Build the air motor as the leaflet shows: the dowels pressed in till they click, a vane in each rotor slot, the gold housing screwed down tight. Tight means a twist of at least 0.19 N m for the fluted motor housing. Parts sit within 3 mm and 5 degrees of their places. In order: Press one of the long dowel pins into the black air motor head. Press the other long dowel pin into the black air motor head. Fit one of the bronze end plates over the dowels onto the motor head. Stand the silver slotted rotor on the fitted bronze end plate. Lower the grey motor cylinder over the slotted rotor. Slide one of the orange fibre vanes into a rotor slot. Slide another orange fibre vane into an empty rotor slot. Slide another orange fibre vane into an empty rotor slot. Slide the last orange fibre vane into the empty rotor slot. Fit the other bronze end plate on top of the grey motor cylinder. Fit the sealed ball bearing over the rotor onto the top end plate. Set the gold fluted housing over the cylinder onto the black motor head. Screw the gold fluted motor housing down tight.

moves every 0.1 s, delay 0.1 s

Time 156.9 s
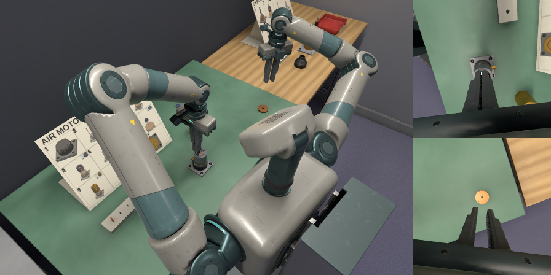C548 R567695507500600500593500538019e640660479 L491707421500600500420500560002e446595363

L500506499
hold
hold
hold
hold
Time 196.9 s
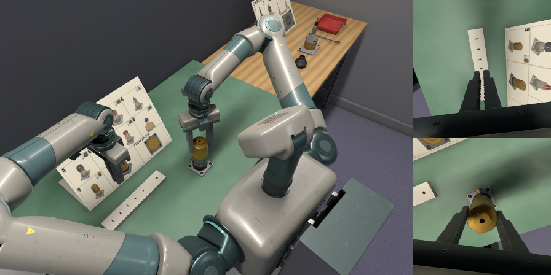C548 R494708424500600500592500540057e552629484 L431695380500600500419500559007e407611300

R501506499
R501507500
R501507500
R501507500
R501507500
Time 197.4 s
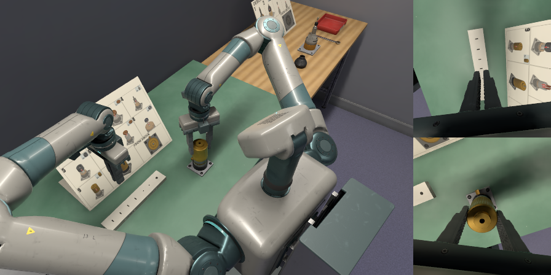C548 R494711424500600500592500540057e551630485 L431695380500600500419500559007e407611300

R501507499
R501507499
R501507499
R501507500
R501507500
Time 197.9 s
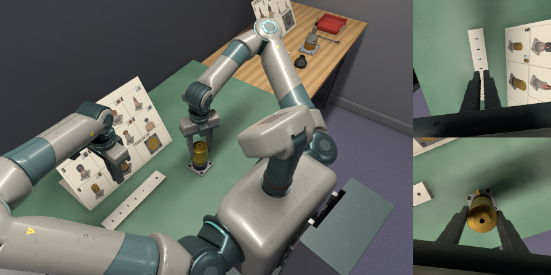C548 R494714424500600500592500540057e550632485 L431695380500600500419500559007e407611300

R501507500
R501506500
R501505500
R501504500
R501503499
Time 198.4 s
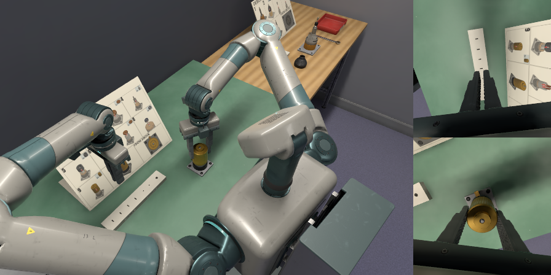C548 R494717424500600500592500540057e550634486 L431695380500600500419500559007e407611300

R501503499
R501502499
R501502500
hold
hold
hold
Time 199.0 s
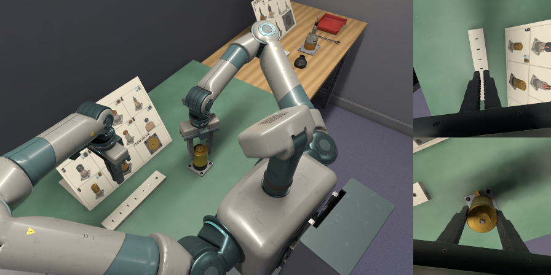C548 R494718424500600500592500540057e549635486 L431695380500600500419500559007e407611300

R501501500500514500500e501496499
R501501500500530500500
R501501500500549500500
R501501500500563500500e502484493
R501501500500572500500
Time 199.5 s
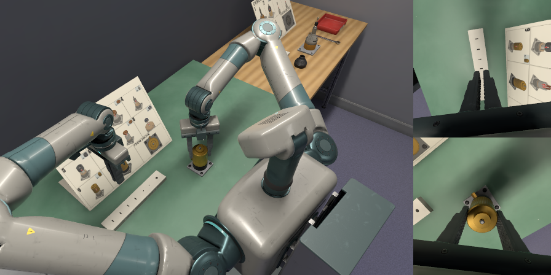C548 R494718424500600500600500509057e549633485 L431695380500600500419500559007e407611300

R501501500500576500500e502478490
R501501500500578500500
R501501500500578500500
R501501500500578500500e500477487
R501501500500578500500
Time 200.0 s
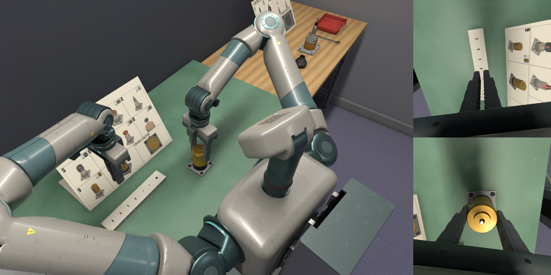C548 R494718424500600500560500420057e550624481 L431695380500600500419500559007e407611300

R501501500500578500500
R501501500500578500500e499475483
R501501500500578500500
R501501500500578500500
R501501500500578500500e498473478
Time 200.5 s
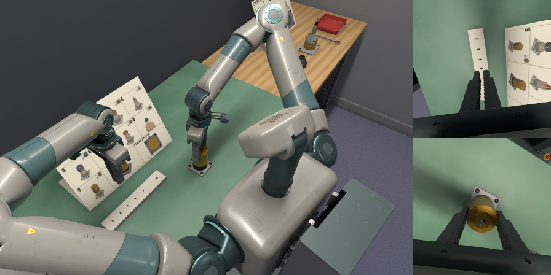C548 R494719424500600500460500408057e551614475 L431695380500600500419500559007e407611300

R501501500500578500500
R501501500500578500500
R501501500500577500500
R501501500500569500500
R501501500500557500500e494477474
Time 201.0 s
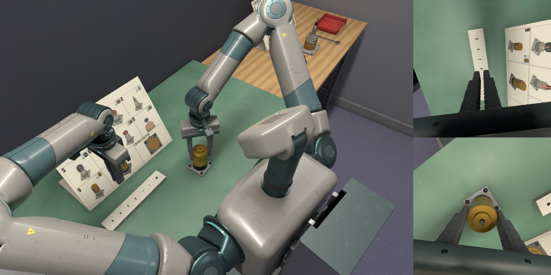C548 R494719424500600500401500488057e550604466 L431695380500600500419500559007e407612300

R501501500500538500500
hold
hold
hold
hold
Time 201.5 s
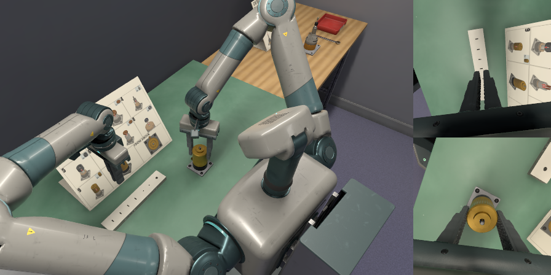C548 R494719424500600500405500530057e549597459 L431695380500600500419500559007e407612300

hold
R501499500500500500500
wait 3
R501499500500500500510
R501499500500500500508
hold
hold
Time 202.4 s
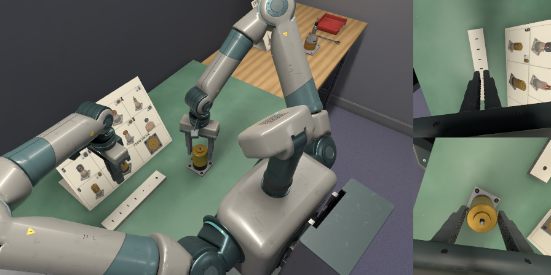C548 R494719424500600500405500531065e549597459 L431695380500600500419500559007e407611300

R501500499500499500500
R501501500500488500500
R501501500501474500500
R501501500500456500500
R502500500500441500500
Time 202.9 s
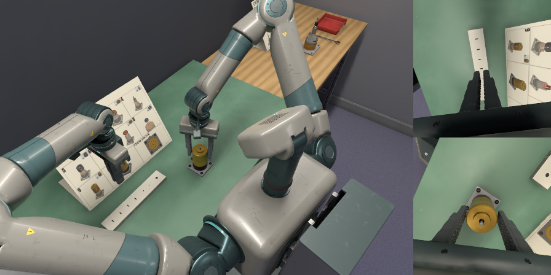C548 R494719424500600500401500516065e549598460 L431695380500600500419500559007e407611300

R502500500500430500500e503530530
R501500500500425500500
R501500500500423500500
R501500500500423500500e502530524
R501499500500423500500
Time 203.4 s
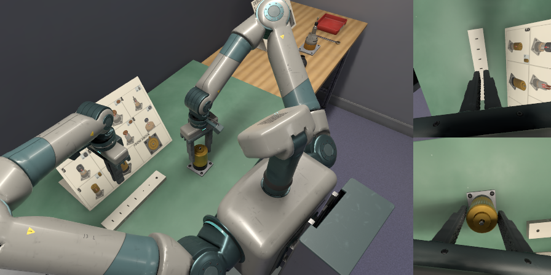C548 R494719424500600500429501429065e550609471 L431695380500600500419500559007e407611300

R501499500500423500500e501527519
R501499500500422500500
R501500500500422500500e500527518
R501500500500422500500
R501500500500423500500e498525514
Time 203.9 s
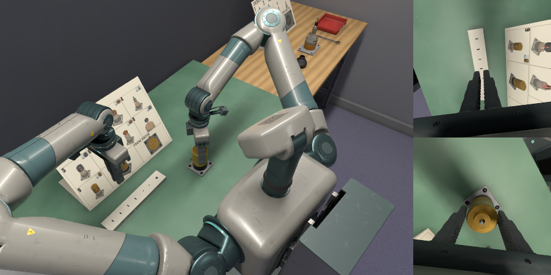C548 R494719424500600501526501404065e550620478 L431695380500600500419500559007e408612300

R501499499500423500500
R501499499500423500500e499523512
R501499500500422500500
R501500500500422500500e498523510
R501500500500422499500
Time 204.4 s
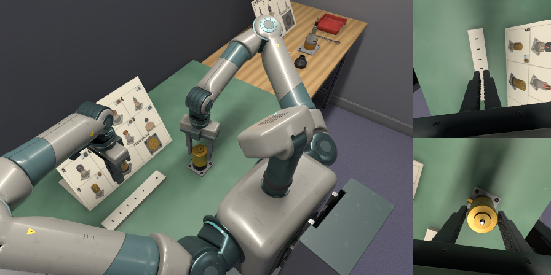C548 R494719424499600500597501475065e550629484 L431695380500600500419500559007e407612300

R501500500500423500500e497521508
R501499500500423500500
R501499500500423500500
R502499500501422500500e497522507
R501500499501423500500e496519505
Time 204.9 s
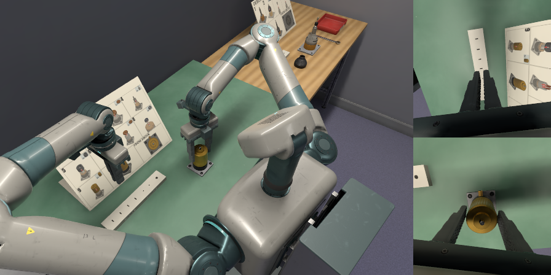C548 R494719424500600500570500571065e549637487 L431695380500600500419500559007e407611300

R501500499501430500500
R501500499500440500500
R501499499500458500500
R501499500500476500460
R501499500500490500460
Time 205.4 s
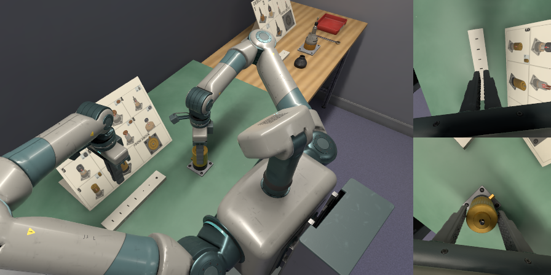C548 R494719424500600500495500600065e548644489 L431695380500600500419500559007e408612300

R501499500501497500490
R501499500500499500490
R501499500500501500490
R501500500501511500500e500495499
R501500500500525500500
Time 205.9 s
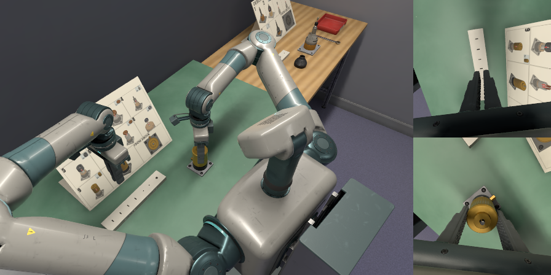C548 R494719424500600500491500600057e548645489 L431695380500600500419500559007e408612300

R501500500500543500500e501487496
R501500500500558500500
R501500500500568500500
R501500500500573500500e502482494
R501500500500575500500
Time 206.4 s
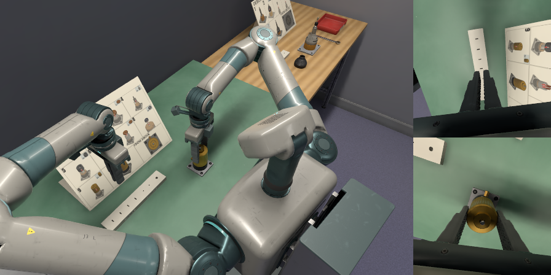C548 R494719424500600500553500585057e548640488 L431695380500600500419500559007e407611300

R501500500500575500500
R501500500500575500500e502481493
R501500500500575500500
R501500500500576500500e501479491
R501500500500576500500
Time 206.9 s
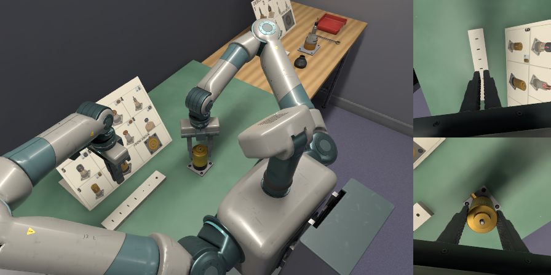C548 R494719424500600500600500500057e549633485 L431695380500600500419500559007e407612300

R501500500500576500500e501479490
R501500500500575500500
R501500500500575501500e502478489
R501500500500575501500
R501500500500576501500e502477487
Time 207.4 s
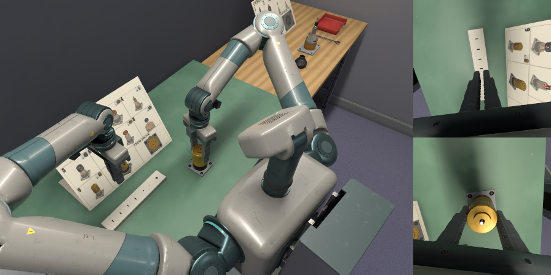C548 R494719424500600500552500415057e550624481 L431695380500600500419500559007e407612300

R501500500500576501500
R501500500500576501500e501475484
R501500500500575501500
R501500500500575501500e500473481
R501500500500575501500
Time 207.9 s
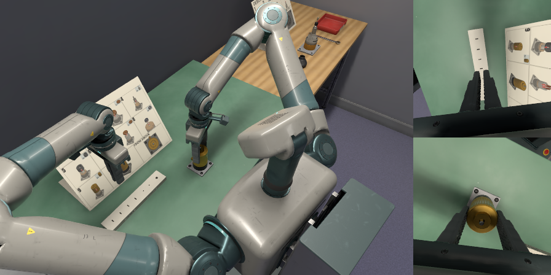C548 R494719424500600500454500411057e550615475 L431695380500600500419500559007e407611300

R501500500500576501500
R501500500500576501500e497472475
R501500500501575500500
R501500500501575500500
R501500500501568500500
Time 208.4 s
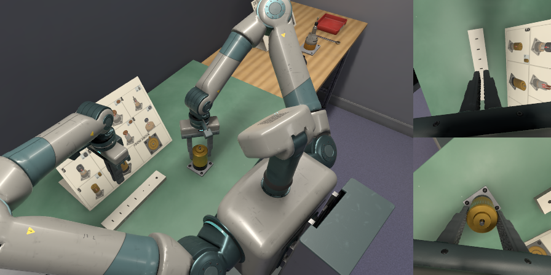C548 R494719424500600500400500492057e550604467 L431695380500600500419500559007e407611300

R501500500501559500500
R501500500501541500500
hold
hold
hold
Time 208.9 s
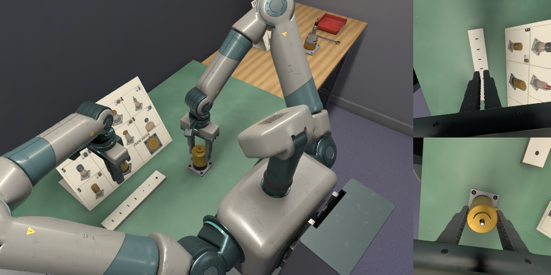C548 R494719424500600500415500553057e548596458 L431695380500600500419500559007e407611300

hold
hold
R501500500501500500510
R501500500501500500508
R501499500501499500500
R501499500500489500500
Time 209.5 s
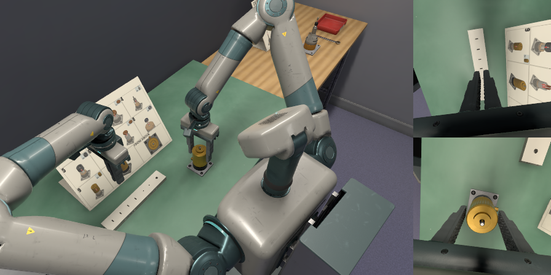C548 R494720424500600500416500554065e548595457 L431695380500600500419500559007e407611300

R501499500500475500500
R501499500500457500500
R501500500500442500500e504525527
R501499500500432500500
R501500500500428500500
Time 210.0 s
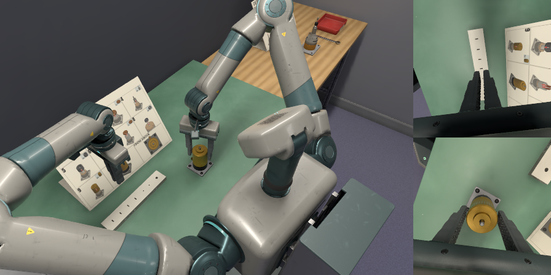C548 R494719424500600500402500520065e549600462 L431695380500600500419500559007e407611300

R501499500500426500500e503530528
R501500500500425500500
R501499500500425500500
R501500500500425500500e501528522
R501500500500425500500
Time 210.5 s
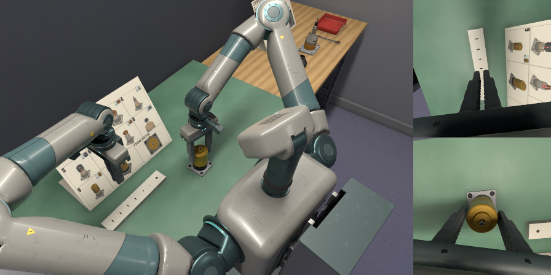C548 R494719424500600500430500429065e550611473 L431695380500600500419500559007e407612300

R502500500500425500500
R501499500500425500500e500526517
R501499500500425500500
R501499500500425500500e499523513
R501500499500425500500
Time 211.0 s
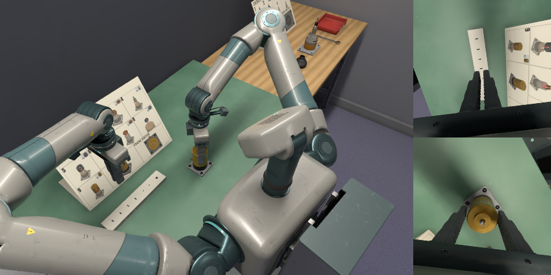C548 R494719424500600501524501403065e550621480 L431695380500600500419500559007e407612300

R501500500500425500500e499523512
R501500500500425500500
R501499500500425500500e499522510
R501499499500425500500
R501499499500425500500e497521508
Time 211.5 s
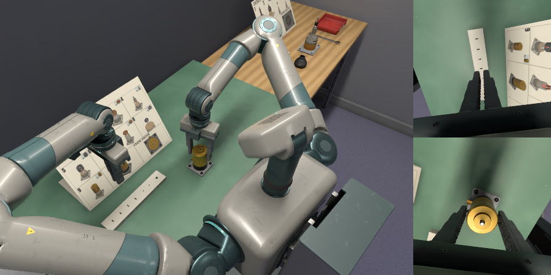C548 R494719424500600500595501469065e550630484 L431695380500600500419500559007e407611300

R501500499500425500500
R501500500501425500500e497520507
R501500500501425500500
R501500500501425500500e497518505
R501499500500425499500
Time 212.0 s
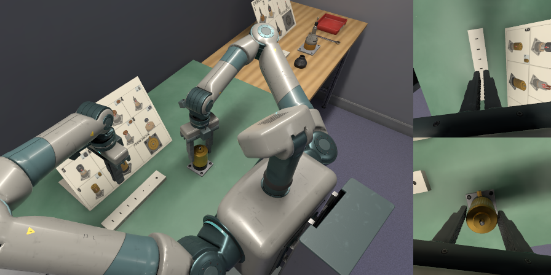C548 R494719424499600500577500564065e549638487 L431695380500600500419500559007e407612300

R501499499500432499500
R501499500500442500500e498515504
R501500499500460500500
R501500500501477500460
R501500499501490500460
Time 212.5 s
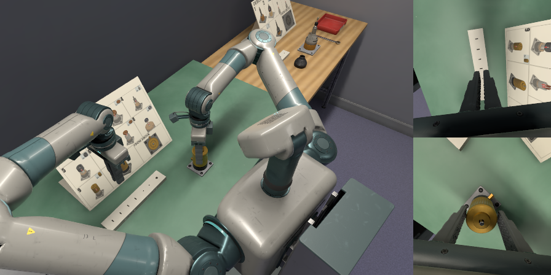C548 R494719424500600500501500600065e548644489 L431695380500600500419500559007e408612300

R501499499500496500460
hold
R501499500500500500460
R501499500500500500490
R501499500500501500490
R501499500500511500490
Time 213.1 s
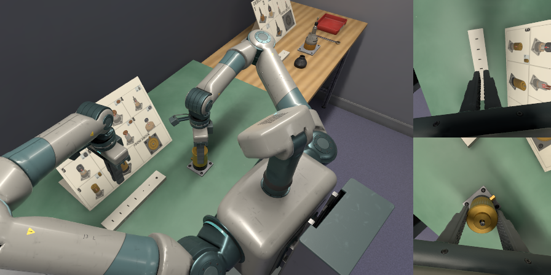C548 R494720424500600500491500600057e547644489 L431695380500600500419500559007e407612300

R501499500500525500500
R501499500500543501500e503490498
R501499500500558501500
R501499500500568501500e504483496
R501499500500573501500
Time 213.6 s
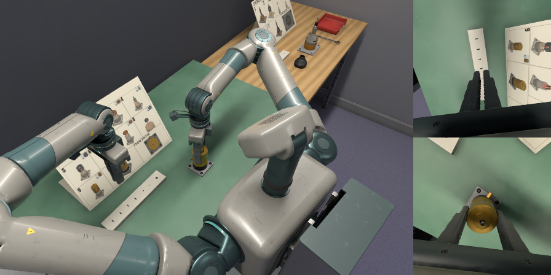C548 R494720424500600500528500596057e548642488 L431695380500600500419500559007e407611300

R501499500500575501500e504481494
R501499500500575501500
R501499500500575501500e504480493
R501499500500575501500
R501499500500576501500e503480492
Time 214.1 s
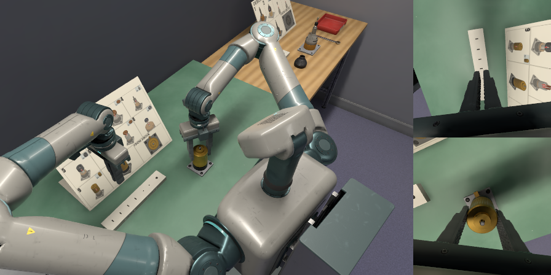C548 R494720424500600500596500528057e549635486 L431695380500600500419500559007e407612300

R501499500500576501500
R501499500501576501500e501479490
R501499500501575501500
R501499500501575500500e501477488
R501499500501575500500
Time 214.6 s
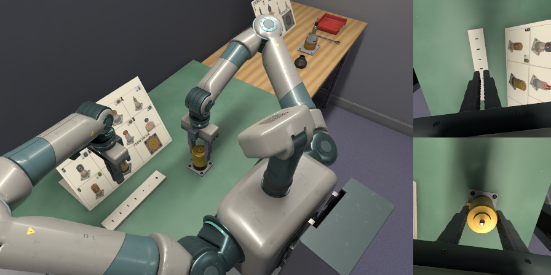C548 R494720424500600500574500433057e550627483 L431695380500600500419500559007e407611300

R501499500501576500500e500475486
R501499500501576500500
R501499500501576500500e499474484
R501499500501575500500
R501499500500575500500e498473480
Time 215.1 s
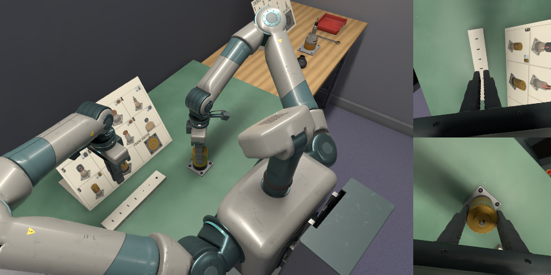C548 R494720424500600500482500402057e550618478 L431695380500600500419500559007e407612300

R501499500500575500500
R501499500500576500500
R501499501500576500500e496472475
R501499501500576500500
R501499501500575500500
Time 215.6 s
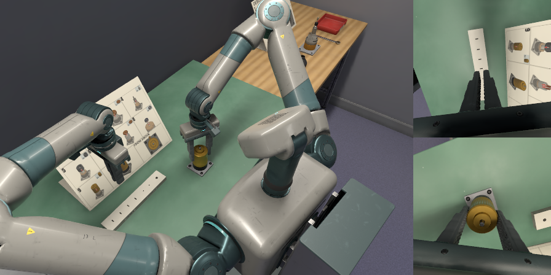C548 R494720424500600500407500464057e550607469 L431695380500600500419500559007e407611300

R501499501500568500500
R501499501500558500500
R501499501500541500500
hold
hold
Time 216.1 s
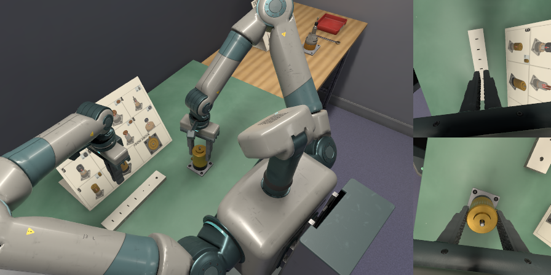C548 R494720424500600500412500548057e548597459 L431695380500600500419500559007e407611300

hold
hold
hold
R501499500
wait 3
R501499500500500500500
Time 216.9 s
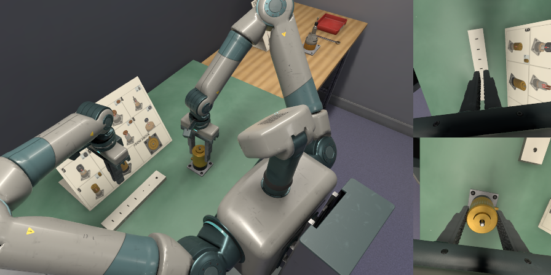C548 R494720424500600500417500556057e548596458 L431695380500600500419500559007e407611300

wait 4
R501499500500500500510
R501499500500500500508
hold
hold
R502500499500493500500
R502500500500480500500
